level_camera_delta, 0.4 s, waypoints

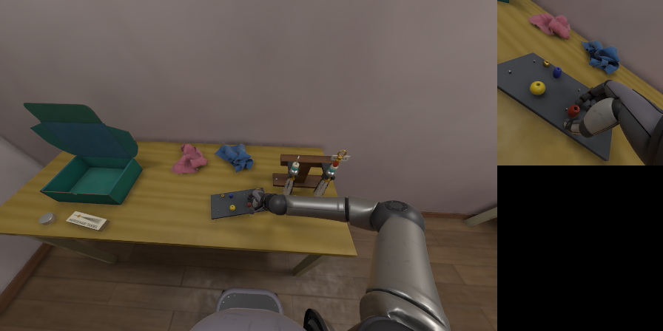R 5 666 345, -40 91 -7, -18 0 98, 19, tips 13 17 104, 13 61 106, 5 37 62, -8 34 55. Base. Camera 694, 0 76 65, 100 0 0

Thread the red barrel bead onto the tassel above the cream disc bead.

R500500500500500500490t500507500i500492499m500500500r500500500 B500500500
